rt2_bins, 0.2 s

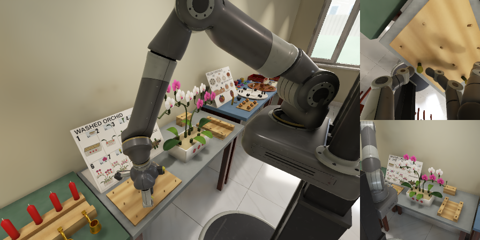R 395 343 49, -3 -11 -99, 73 -69 5, 27, tips 0 -26 175, 30 124 157, 0 24 178, -30 124 157. Base. Camera 24 621 642, 56 -67 -48, -76 -65 3

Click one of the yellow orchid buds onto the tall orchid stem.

0 127 127 122 128 128 128 221 128 128 128 128 128 128 128 126 128 128 128 128 128 128 128
